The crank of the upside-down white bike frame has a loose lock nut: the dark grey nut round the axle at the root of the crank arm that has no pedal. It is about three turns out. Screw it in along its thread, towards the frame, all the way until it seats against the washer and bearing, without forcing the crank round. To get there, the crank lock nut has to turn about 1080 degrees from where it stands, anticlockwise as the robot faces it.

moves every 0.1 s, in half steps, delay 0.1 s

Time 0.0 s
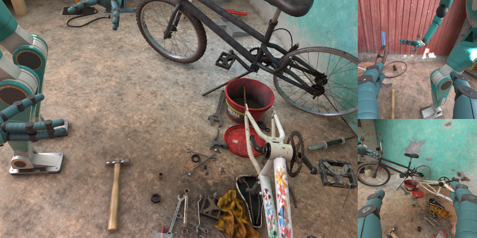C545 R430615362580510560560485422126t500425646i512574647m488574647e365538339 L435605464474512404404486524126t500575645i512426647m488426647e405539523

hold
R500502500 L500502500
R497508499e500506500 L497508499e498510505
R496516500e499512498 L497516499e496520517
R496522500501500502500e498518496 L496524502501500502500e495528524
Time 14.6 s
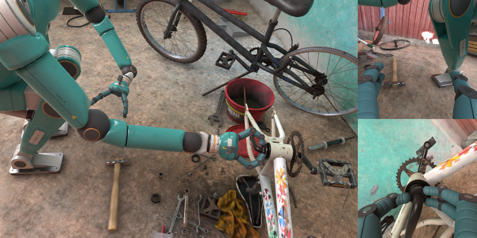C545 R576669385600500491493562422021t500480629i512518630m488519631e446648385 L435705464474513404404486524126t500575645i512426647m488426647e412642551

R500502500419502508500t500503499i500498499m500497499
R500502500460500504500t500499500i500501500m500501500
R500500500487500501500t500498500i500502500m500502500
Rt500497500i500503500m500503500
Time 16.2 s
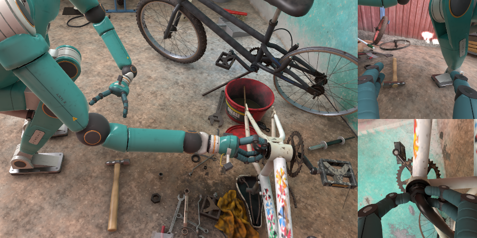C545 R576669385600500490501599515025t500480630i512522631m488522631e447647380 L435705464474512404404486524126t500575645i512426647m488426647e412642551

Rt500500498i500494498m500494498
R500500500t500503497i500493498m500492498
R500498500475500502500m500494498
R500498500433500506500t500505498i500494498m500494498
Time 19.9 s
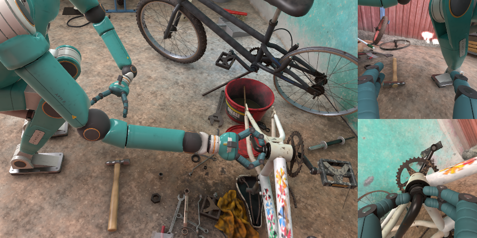C545 R576669385600499491491536407022t500480629i512517630m488519630e446648387 L435705464474513404404486524126t500575645i512426647m488426647e412642551

R500502500458500504500t500501500i500501500m500501500
Rt500499500i500502500m500502500
Rt500497500i500503500m500503500
R499500498525502498500t500495501i500504500m500504500
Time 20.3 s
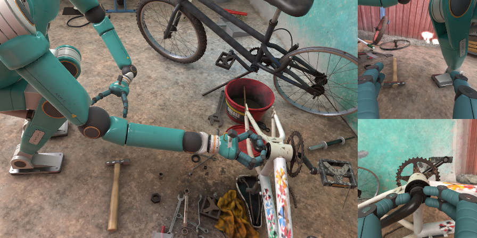C545 R576669385600500491491508401024t500479629i512519631m488521631e446648387 L435705464474512404404486524126t500575645i512426647m488426647e412642551

R500500500569500493500i500504500
R500498500598498490500t500497500i500504500
R499500498606498490500i500503500
R500498500606500490500
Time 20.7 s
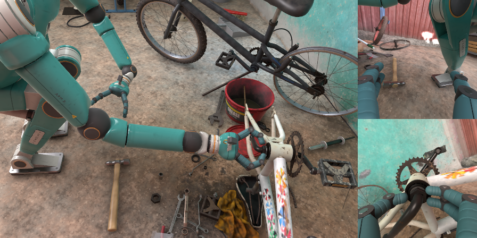C545 R576669385600500490492550414032t500475629i512523631m488524631e446648385 L435705464474512404404486524126t500575645i512426647m488426647e412642551

R500498500606500488500
R499498498606500488500t500506501i500495500m500495500
R499500498606498490500
R502500499583498491500i500495500m500495500
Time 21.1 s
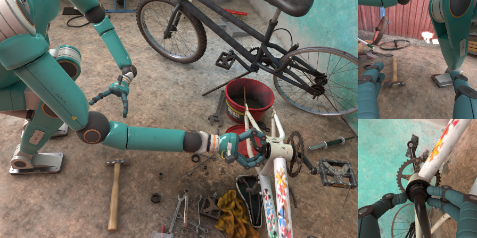C545 R576669385599500490499599487029t500477629i512523631m488523631e447647380 L435705464474512404404486524126t500575645i512426647m488426647e412642551

R502498499539500495500t500503500i500501500m500501500
Rt500498499i500499499m500499499
Rt500500499i500497499m500497499
R500500500500500500500t500502498i500494498m500494498
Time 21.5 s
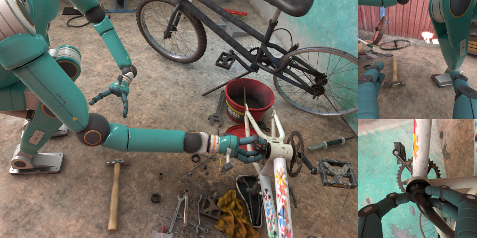C545 R576669384600499490502599515026t500479629i512521631m488522631e447646379 L435705464474512404404486524126t500575645i512426647m488426647e412642551

Rt500504498i500494498m500494498
Rt500504498
Rt500505498i500494498m500494498
R500498500492500501500
R500498500455500506500
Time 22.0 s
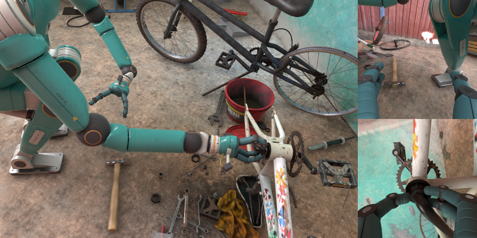C545 R576669385600500490502599513022t500480629i512519630m488519630e447646379 L435705464474512404404486524126t500575645i512426647m488426647e412642551

R500498500415500510500
R500498500398500510500
R500500500394502510500
R500500500394502510500
